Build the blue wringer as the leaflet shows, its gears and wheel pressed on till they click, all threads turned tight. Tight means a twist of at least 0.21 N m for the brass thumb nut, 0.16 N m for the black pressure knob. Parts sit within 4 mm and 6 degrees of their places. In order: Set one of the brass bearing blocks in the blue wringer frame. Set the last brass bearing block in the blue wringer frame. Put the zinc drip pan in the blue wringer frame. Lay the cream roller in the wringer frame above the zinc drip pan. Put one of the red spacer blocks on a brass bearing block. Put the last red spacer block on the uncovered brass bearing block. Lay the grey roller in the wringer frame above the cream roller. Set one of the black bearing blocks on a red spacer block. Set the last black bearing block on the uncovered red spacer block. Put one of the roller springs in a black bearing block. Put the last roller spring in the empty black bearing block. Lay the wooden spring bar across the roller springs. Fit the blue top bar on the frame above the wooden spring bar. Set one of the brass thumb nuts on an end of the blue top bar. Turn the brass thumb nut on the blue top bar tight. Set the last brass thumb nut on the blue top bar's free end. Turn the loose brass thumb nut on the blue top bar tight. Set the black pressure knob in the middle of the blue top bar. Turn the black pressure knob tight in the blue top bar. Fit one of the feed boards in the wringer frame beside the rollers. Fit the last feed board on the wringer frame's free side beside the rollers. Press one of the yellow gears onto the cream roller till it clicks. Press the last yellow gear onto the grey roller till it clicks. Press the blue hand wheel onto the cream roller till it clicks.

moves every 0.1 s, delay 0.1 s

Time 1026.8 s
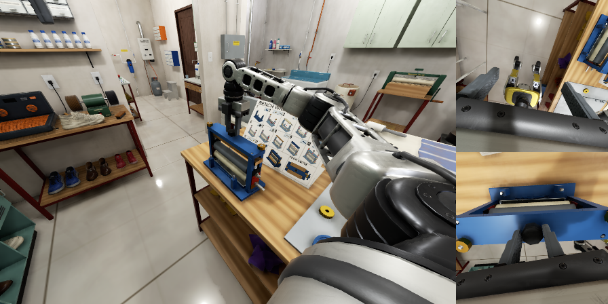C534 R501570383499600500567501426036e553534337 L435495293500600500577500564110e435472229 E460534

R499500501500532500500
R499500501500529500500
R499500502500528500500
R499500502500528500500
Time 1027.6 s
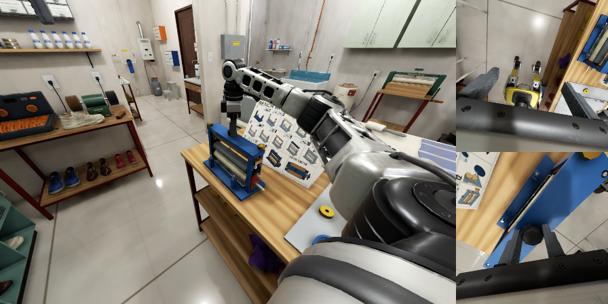C534 R502570383501600500498500400036e553535337 L436495293500600500577500564110e435472229 E460534

hold
R500501501500500500500
hold
hold
hold
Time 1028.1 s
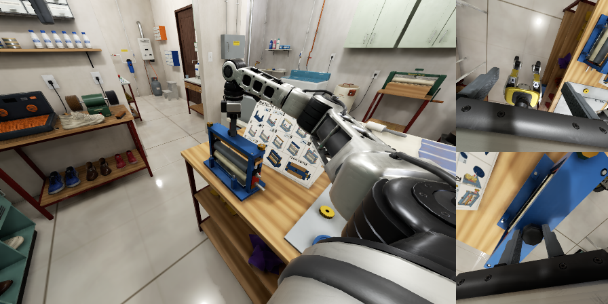C534 R502570383500600499497499400036e553535337 L435495293500600500577500564110e436472229 E460534

R500500500
hold
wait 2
R500500500500500500512
hold
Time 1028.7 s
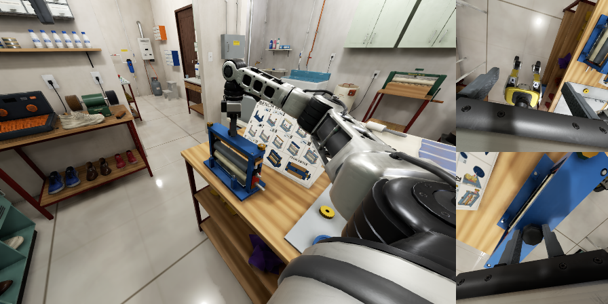C534 R502570383500600499497499400036e553535336 L435495293500600500577500564110e436472229 E460534

hold
hold
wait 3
R499494502501502501500
R498486502
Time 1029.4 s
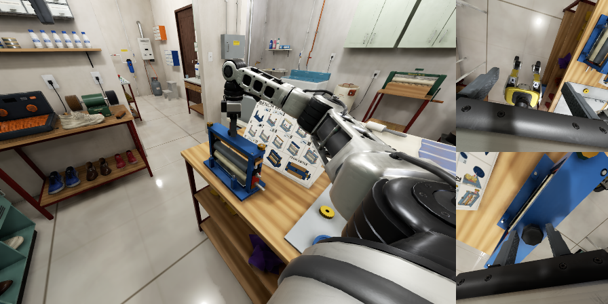C534 R502570383500600499497500400048e553535336 L435495293500600500577500564110e436472228 E460534

R498478501
R499475500
R500478500
R500484500e497488500
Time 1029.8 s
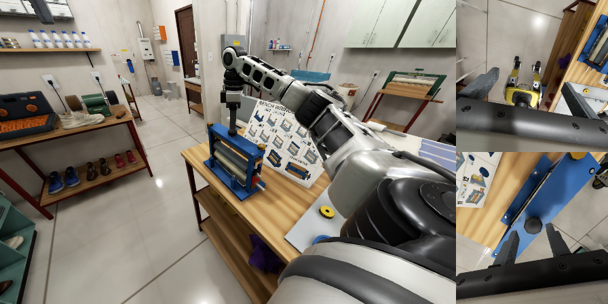C534 R501561384499600500496500400048e551532337 L435495293500600500577500564110e436472229 E460534

R500492500e500492499
R500497500
hold
hold
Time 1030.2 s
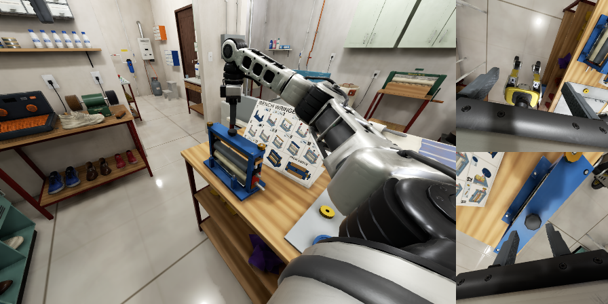C534 R501557383499600500496500400048e550529337 L435495293500600500577500564110e436472229 E460534

hold
hold
hold
R499501501
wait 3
B498500500
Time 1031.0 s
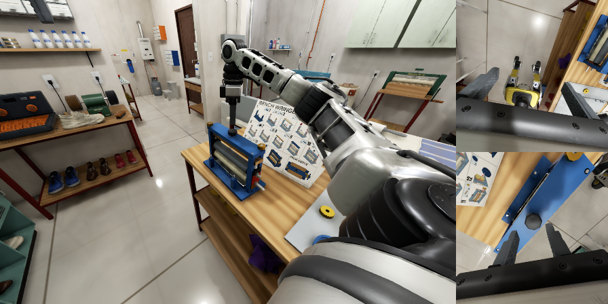C534 R501558384499600500496500400048e550529337 L435495293500600500577500564110e436472229 E460534

B493500500
B485500500
B476500500
B468500500
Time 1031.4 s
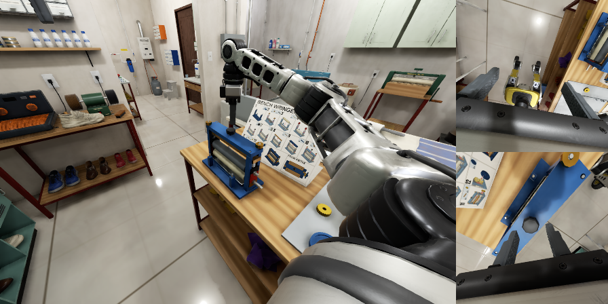C534 R501558384500600500496500400048e550529337 L435495293500600500577500564110e435472229 E460534

B461500500
B454500501
B448500501
B443500500
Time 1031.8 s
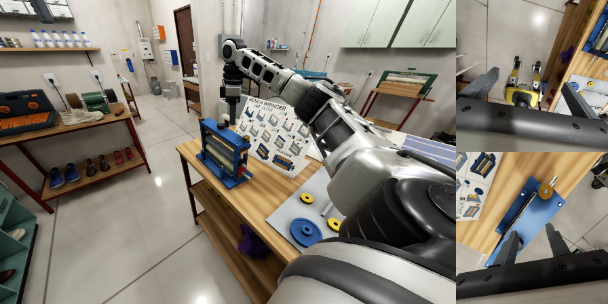C534 R501558384500600500496500400048e548529339 L435495293500600500577500564110e434472231 E460534

B438500500
B434500500
B431500500
B429500500
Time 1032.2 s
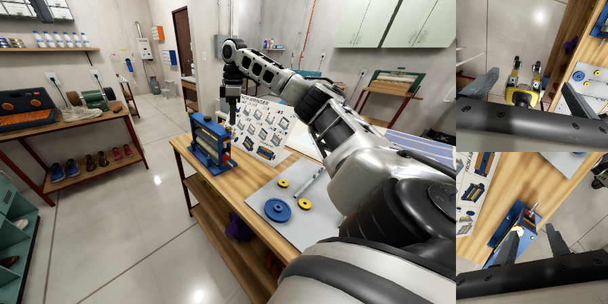C534 R501558384499600500496500400048e548529340 L436495293500600500577500564110e433472231 E460534

B428500501
B428500501
B429500500
B430500500
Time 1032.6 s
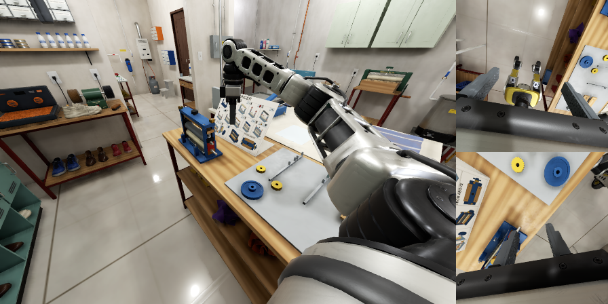C534 R501558384499600500496500400048e548529340 L436495293500600500577500564110e433472232 E460534

B432500500
B436500501
B440500501
B445500500
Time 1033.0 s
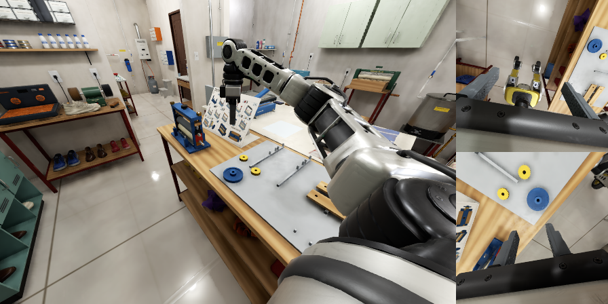C534 R501558384499600500496500400048e548529340 L435495293500600500577500564110e433472231 E460534

B451500500
B458500500
B465500500
B473500500
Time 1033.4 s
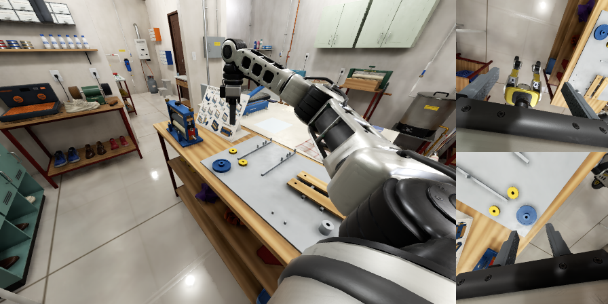C534 R501558384499600500496500400048e549529339 L435495293500600500577500564110e434472230 E460534

B480500500
B488500500
hold
hold
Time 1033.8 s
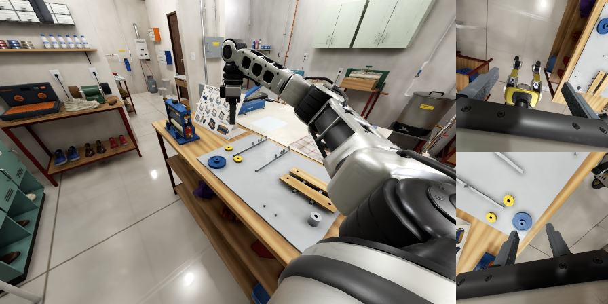C534 R501558384499600500496500400048e550529337 L435495293500600500577500564110e435472229 E460534

hold
hold
hold
R504502498500497500514
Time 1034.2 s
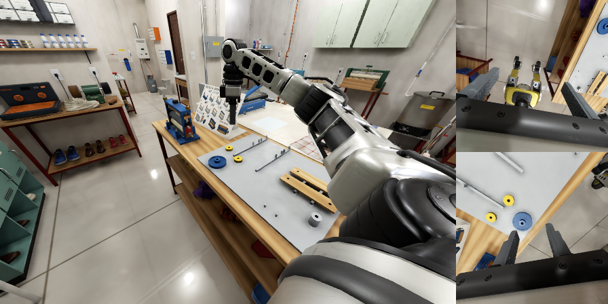C534 R501558384499600500496500400048e550529337 L435495293500600500577500564110e436472229 E460534

R508505497501493500500
R514509494501489500500
R517512492501485501500
R520514491501482501500
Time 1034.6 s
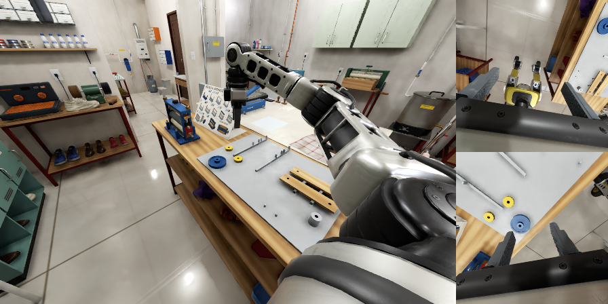C534 R505560382499600501508501400062e555530336 L435495293500600500577500564110e436472229 E460534

R521514491501481501500
R522514491501481500500
R522514491502482500500
R522514490501482500500
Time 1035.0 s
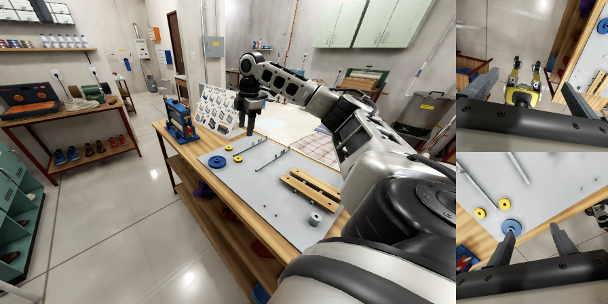C534 R514567378498600503535504406062e566534332 L435495293500600500577500564110e436472229 E460534

R522514490501481501500
R521514491501481501500
R522515491501481501500
R522515490501481501500
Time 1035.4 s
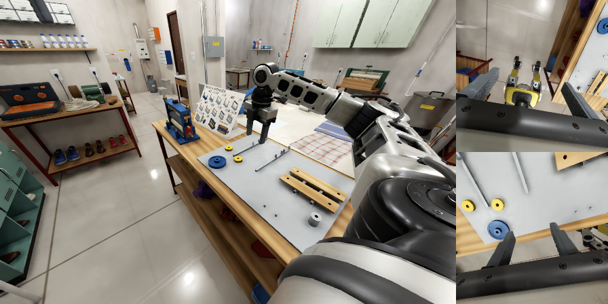C534 R524573374496600504559506420062e578536327 L435495293500600500577500564110e436472229 E460534

R522514490501482501500
R521514490501482501500
R521514490500481501500
R522514490500481501500
